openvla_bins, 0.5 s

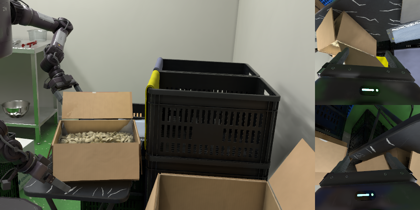R -332 260 1186, 56 59 59, -65 -13 75, 110. L -375 -20 1593, 57 81 -14, 53 -22 82, 110. Camera 1360, 4 -96 -29

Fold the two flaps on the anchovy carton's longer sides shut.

118 130 123 145 147 147 255 145 121 57 138 144 125 255
